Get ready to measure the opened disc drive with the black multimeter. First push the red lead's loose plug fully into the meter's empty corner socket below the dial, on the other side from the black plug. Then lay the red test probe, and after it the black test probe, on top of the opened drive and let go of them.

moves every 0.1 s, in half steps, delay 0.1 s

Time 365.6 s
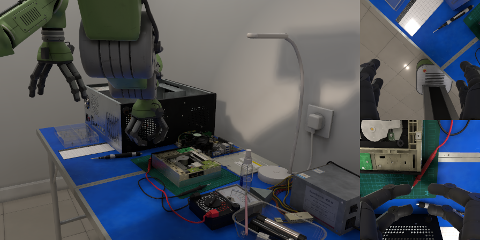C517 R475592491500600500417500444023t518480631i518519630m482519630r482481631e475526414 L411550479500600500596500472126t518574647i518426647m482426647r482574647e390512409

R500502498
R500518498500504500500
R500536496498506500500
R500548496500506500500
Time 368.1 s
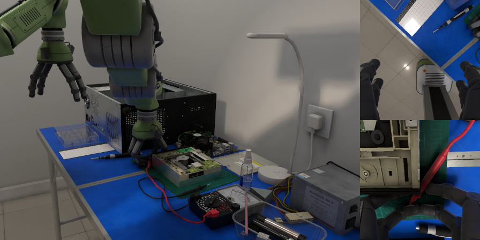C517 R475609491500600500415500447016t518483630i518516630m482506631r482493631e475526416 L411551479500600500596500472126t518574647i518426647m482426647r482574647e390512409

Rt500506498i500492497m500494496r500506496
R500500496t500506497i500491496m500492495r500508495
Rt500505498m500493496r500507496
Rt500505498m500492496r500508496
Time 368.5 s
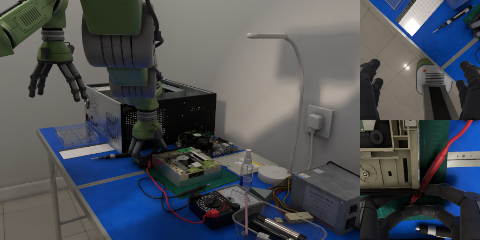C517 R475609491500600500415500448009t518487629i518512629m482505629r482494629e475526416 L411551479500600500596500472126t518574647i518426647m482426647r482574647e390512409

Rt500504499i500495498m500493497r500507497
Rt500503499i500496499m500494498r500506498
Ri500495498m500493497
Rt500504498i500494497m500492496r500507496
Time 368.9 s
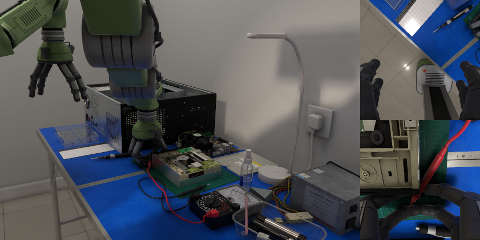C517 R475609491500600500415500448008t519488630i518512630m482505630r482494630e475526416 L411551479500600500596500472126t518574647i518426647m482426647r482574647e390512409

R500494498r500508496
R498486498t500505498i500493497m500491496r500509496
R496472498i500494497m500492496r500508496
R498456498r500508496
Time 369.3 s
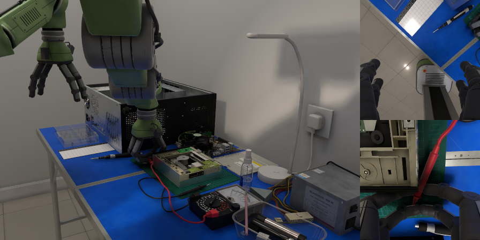C517 R474607491500600500415500448005t519489629i518510629m482505631r482494630e475527416 L411551479500600500596500472126t518574647i518426647m482426647r482574647e390512409

R500446498m500491495
R500442498498502500500t500504498i500494497r500509495
R508450497498512500500t500505498i500493497m500490495
R524462496500526500500r500510495
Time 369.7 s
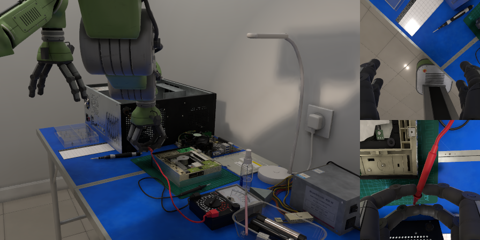C517 R474597491500600500414500449005t519489629i518510629m482505631r482494630e475527414 L411551479500600500596500472126t518574647i518426647m482426647r482574647e390512409

R537480490500540500500
R545490490500550500500
R551498489498554500500
R551500489498554500500
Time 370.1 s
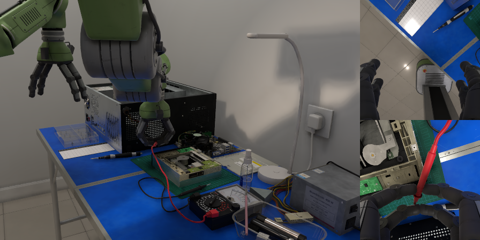C517 R483593490500600500402500482004t519490630i518510630m482505631r482494631e479527413 L411551479500600500596500472126t518574647i518426647m482426647r482574647e390512409

R551500489500554500500
R549500487500554500500
R549500487500552498500
R551500489500552498500
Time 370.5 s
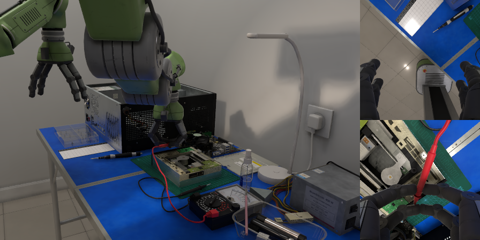C517 R494593488500600500402500521004t519490630i518510630m482505631r482494631e484529411 L411551479500600500596500472126t518574647i518426647m482426647r482574647e390512409

R547502489500550500500
R543504492500546500500
R529512493500534500500
R516522494500518500500
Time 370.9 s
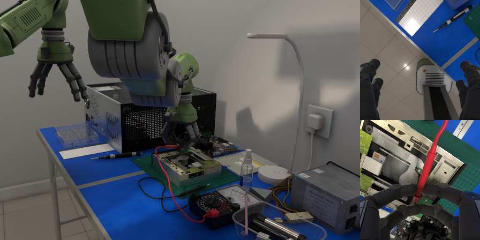C517 R503595486500600499414500551004t519490630i518510630m482505631r482494631e487529411 L411551479500600500596500472126t518574647i518426647m482426647r482574647e390512409

R506524495500508498500
R502518498
R498510498
hold
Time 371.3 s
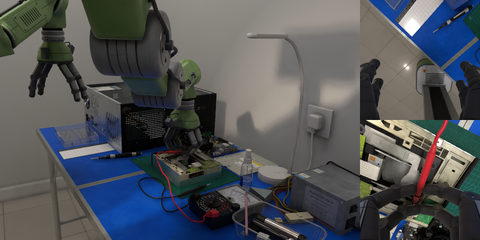C517 R504599486501600499416501554004t519490630i518510630m482505631r482494631e488530411 L411551479500600500596500472126t518574647i518426647m482426647r482574647e390512409

hold
Rt500504498i500494498m500492496r500508496
R500500498500500502500t500501499i500498499m500497499r500503499
Rt500499500i500501500m500501500r500499500
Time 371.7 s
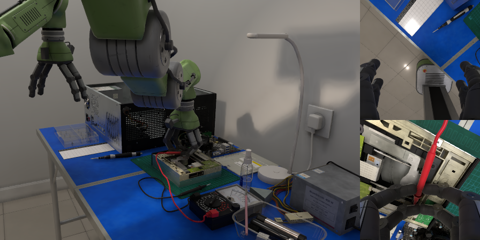C517 R503599486501600499416501554005t519489630i518510630m482505631r482494631e488530411 L411551479500600500596500472126t518574647i518426647m482426647r482574647e390512409

Rt500499500
Rt500498500i500502500m500502500r500498500
Rt500498499i500502499m500503500r500497500
Rt500494499i500506499m500507500r500493500
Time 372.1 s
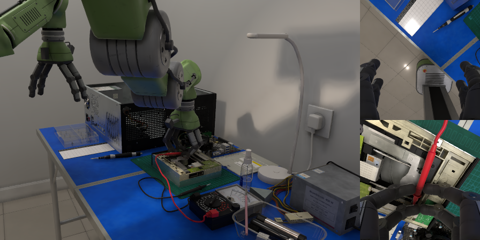C517 R503599486500600499416500554010t519486630i518512630m482508631r482492630e488530411 L411551479500600500596500472126t518574647i518426647m482426647r482574647e390512409

Rt500492500i500507500m500511499r500489500
Ri500504501m500509500r500488501
Rt500498501r500490501
Rr500492501
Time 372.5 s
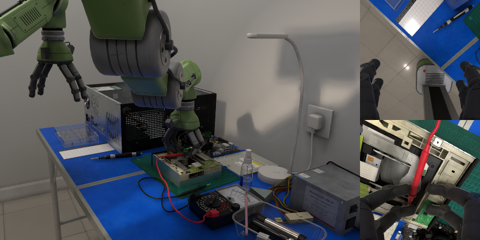C517 R503599486500600499416500554023t519479630i518518630m482517630r482484630e488530411 L411551479500600500596500472126t518574647i518426647m482426647r482574647e390512409

hold
Rt500501500
Rr500498501
Rt500503500r500499501
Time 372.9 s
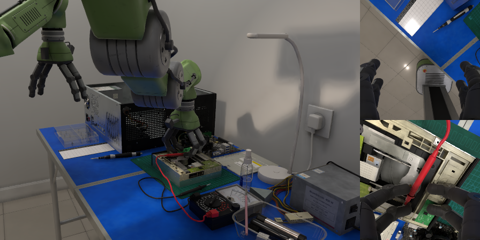C517 R503599486500600499416500554023t519479631i518518630m482518631r482479630e488530411 L411551479500600500596500472126t518574647i518426647m482426647r482574647e390512409

R500498498t500503499i500498499m500498499r500501500
R500486498t500505498i500495498m500495498r500504499
R500472496500498500500t500506497i500492496m500492496r500507497
R499456492500490500500r500507497
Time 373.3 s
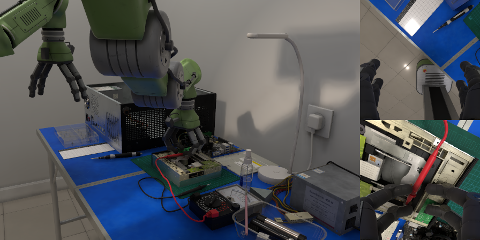C517 R504597486500600499415500553014t519484630i518514628m482513629r482483629e488530410 L411551479500600500596500472126t518574647i518426647m482426647r482574647e390512409

R499446486500480500500i500496499m500496499r500504499
R497458474500460502500t500501500i500499501m500499501r500500501
R498478462498442502500i500501502
R498490456498434504500t500501501m500501502r500498502
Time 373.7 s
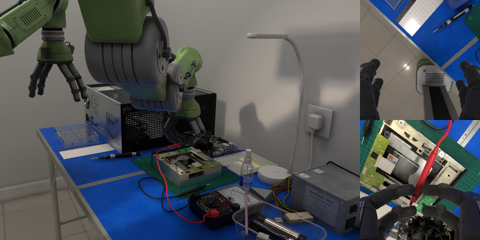C517 R503589482499600500406499534009t519486629i518511628m482510628r482487628e487530408 L411551479500600500596500472126t518574647i518426647m482426647r482574647e390512409

R498492458498432504500i500500501
R498492458498432502500i500500501m500500501
R498494458498432502500t500501500
R496496456498432502500r500500501
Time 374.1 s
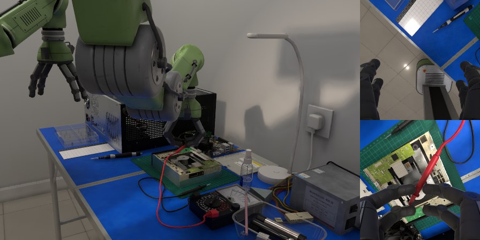C517 R503587472498600498402497480009t519486630i518512630m482511630r482485629e487534399 L411551479500600500596500472126t518574647i518426647m482426647r482574647e390512409

R498496456498432502500
R498498458496432502500
R498500458496432502500
R498502458496432502500
